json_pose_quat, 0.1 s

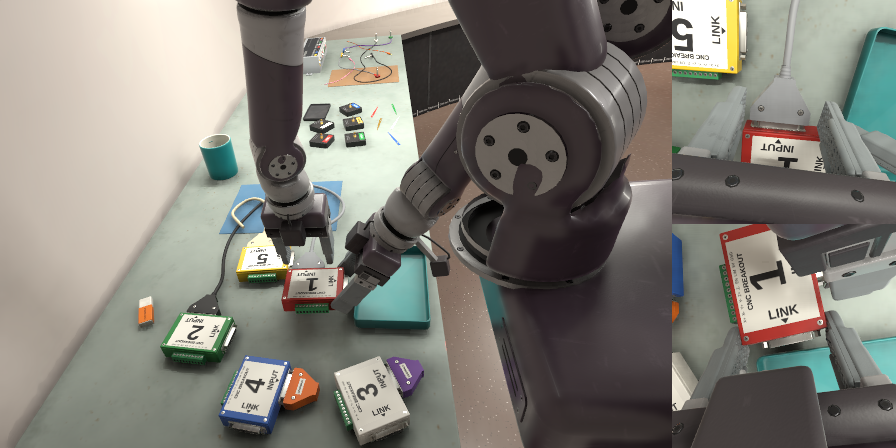R 235 383 60, 1 58 -82, 100 -3 0, 70. L 292 448 79, 20 -2 -98, -3 -100 1, 64. Camera -245 310 555, 79 12 -61, 8 -99 -10
{"right": {"position": [0.235, 0.383, 0.060], "rotation": [0.213, -0.684, -0.664, -0.216], "gripper": 0.070}, "left": {"position": [0.292, 0.448, 0.079], "rotation": [0.007, 0.995, -0.014, 0.099], "gripper": 0.064}}

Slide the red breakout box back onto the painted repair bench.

{"right": {"position": [0.236, 0.384, 0.061], "rotation": [0.213, -0.684, -0.662, -0.219], "gripper": 0.059}, "left": {"position": [0.296, 0.458, 0.107], "rotation": [0.008, 0.995, -0.014, 0.098]}}
